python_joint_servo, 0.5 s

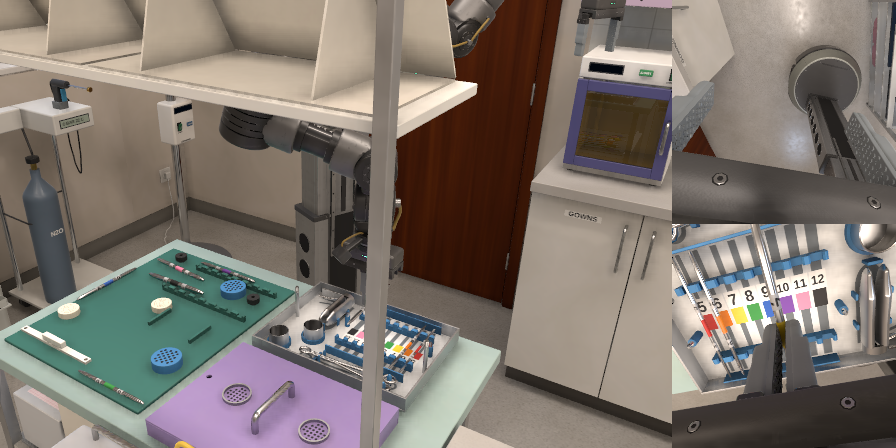R joints 83 43 -104 96 -72 -6 28, 509 -329 109, -1 0 -100, -91 -41 0, 6. L joints -11 140 26 114 -72 47 139, 400 412 511, 0 0 -100, 0 -100 0, 110. Torso joints 927. Base. Camera 1314 -957 760, -75 50 -43, 55 83 1
right.servo_j([1.452, 0.751, -1.815, 1.671, -1.256, -0.112, 0.491])
right.gripper.move(0.006)
left.servo_j([-0.198, 2.445, 0.454, 1.990, -1.251, 0.813, 2.430])
left.gripper.move(0.110)
torso.move(0.927)
base.move(0.000, 0.000, 0.000)

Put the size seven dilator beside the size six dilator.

right.servo_j([1.363, 0.562, -1.827, 1.355, -1.172, -0.093, 0.376])
right.gripper.move(0.000)
left.servo_j([-0.196, 2.445, 0.456, 1.994, -1.251, 0.814, 2.434])
